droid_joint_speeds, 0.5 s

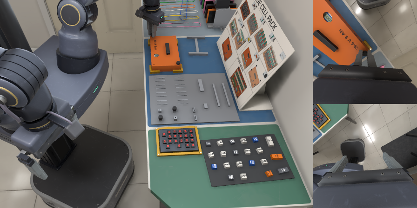R joints -20 -4 -16 116 -23 70 12, 327 -263 277, 0 0 -100, 0 -100 0, 110. L joints 12 32 -64 120 43 31 151, 208 494 58, 0 0 -100, -95 30 0, 14. Torso joints 542. Base. Camera 629 -432 777, -25 58 -77, 92 40 1

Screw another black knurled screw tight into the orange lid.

[0.00, 0.00, 0.00, 0.00, 0.00, 0.00, 0.00, 0.00, 0.06, 0.01, 0.07, 0.00, 0.02, -0.04, -0.09, 1.00, 0.000, 0.000, 0.000, 0.000]
